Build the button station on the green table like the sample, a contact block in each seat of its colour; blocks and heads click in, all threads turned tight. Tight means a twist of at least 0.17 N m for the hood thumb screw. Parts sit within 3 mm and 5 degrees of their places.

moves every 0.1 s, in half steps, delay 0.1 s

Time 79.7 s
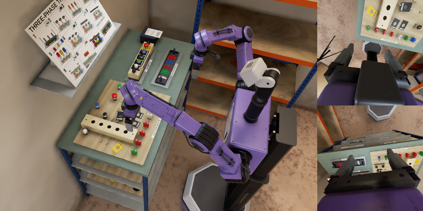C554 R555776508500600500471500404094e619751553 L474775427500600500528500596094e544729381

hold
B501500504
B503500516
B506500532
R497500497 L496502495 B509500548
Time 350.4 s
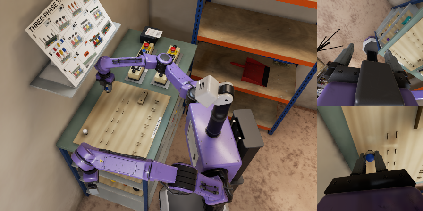C554 R432824517499600500594501466028e511784531 L439775356500600500489500599094e521729340

R630488612
R630492612
R630492612
R630492614
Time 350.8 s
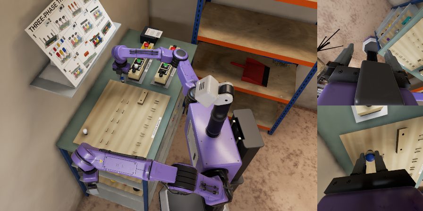C554 R454822535499600500594501466028e533785541 L439775356500600500489500599094e521729340

R630490614
R630490614e615506502 Le500502500
R629490614
R629490614
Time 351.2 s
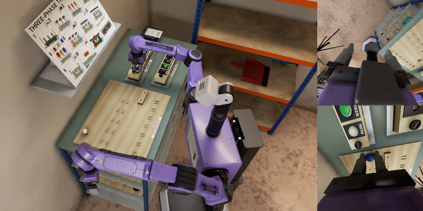C554 R475821554499600500594501466028e554787543 L439775356500600500489500599094e521729340

R628490612
R630490612
R630492612
R625492609
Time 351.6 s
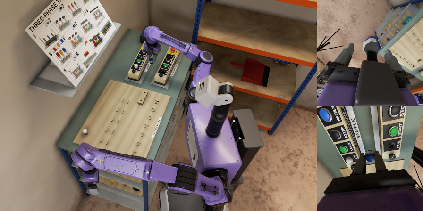C554 R497819572499600500594501466028e569789541 L439775356500600500489500599094e521729340

R619496605
R607502594499502498500
R593510580
R572518562e516508492
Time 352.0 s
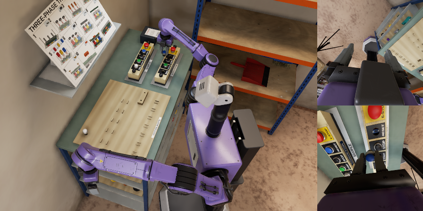C554 R517819589499600499594500466028e577791539 L440775356500600500489500599094e521729340

R554524547502500499500
R533524529
R516520516
hold
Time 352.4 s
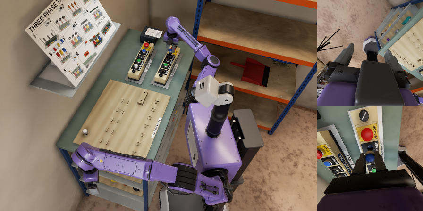C554 R526822597500600499594500465028e579793538 L440775356500600500489500599094e521729340

hold
hold
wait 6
R499516498
R501532497
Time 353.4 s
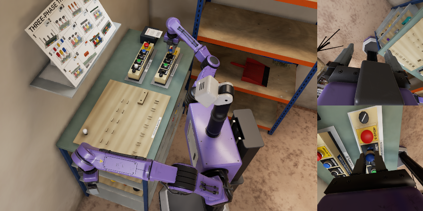C554 R526823597500600500594500465028e579793537 L439775356500600500489500599094e521729340

R501546497
R502548499
R500540500
R500528500
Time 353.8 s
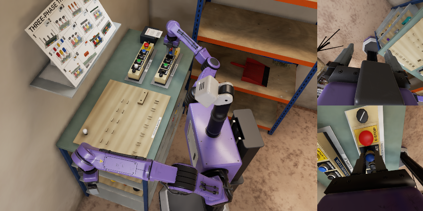C554 R526830597500600500594500465028e580797537 L439775356500600500489500599094e521729340

R501524502
R499526504
R500530506497500499500
R501534508
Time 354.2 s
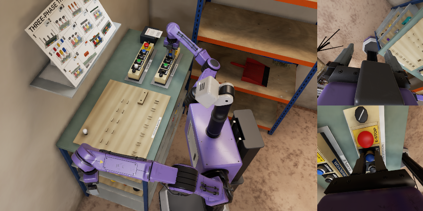C554 R526833597499600501594501465028e580798536 L440775356500600500489500599094e521729340

R501530508
R501526508
R499516504
R501504502
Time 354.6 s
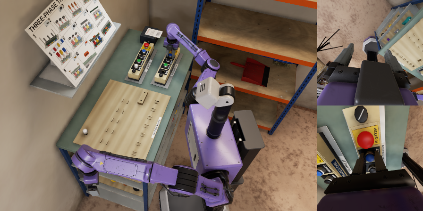C554 R526834597500600500594500466028e580799537 L440776355500600500489500599094e521729340

R500502500500500500500
R500500500
hold
hold
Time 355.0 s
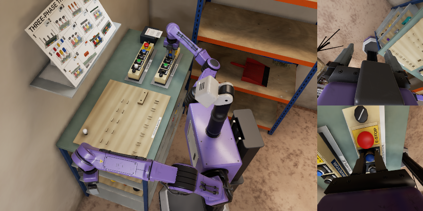C554 R526834597500600500594500466028e581798536 L440775356500600500489500599094e521729340

R500500500500500500518
hold
hold
R500500500
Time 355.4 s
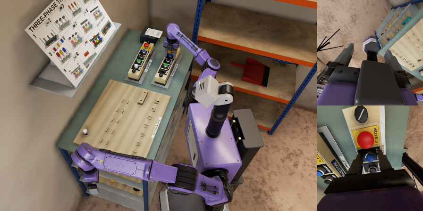C554 R526834597500600500594500466046e581798536 L439775356500600500489500599094e521729340

R500496500
R497472497e495492504
R490444489e496474506
R470418464e494458508
R446410436
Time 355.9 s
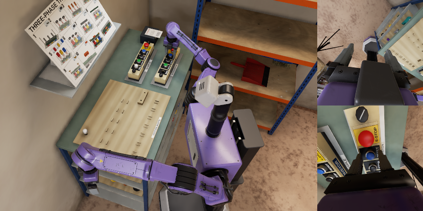C554 R525830597500600500594500465046e580797537 L439775356500600500489500599094e521729340

R420430405
R402458384
R392488370
R388506365
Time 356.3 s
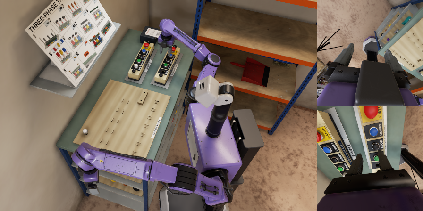C554 R514817584500600501594500466046e580789538 L440775356500600500489500599094e521729340

R385516364
R385518364
R385518364
R387518363
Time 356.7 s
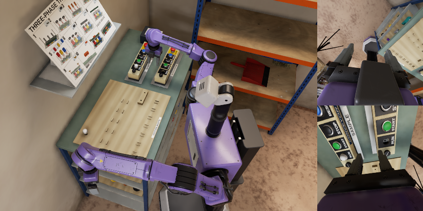C554 R495819562500600501594500466046e573785540 L440775356500600500489500599094e521729340

R387520363
R388520365
R385520364
R386518366
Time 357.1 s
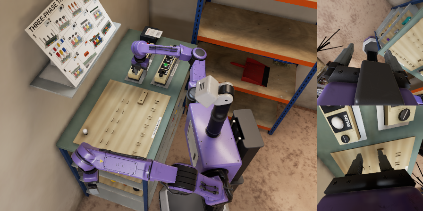C554 R476822539500600500594500466046e557784543 L440775356500600500489500599094e521729340

R385518364
R385518364
R385518364
R385518364
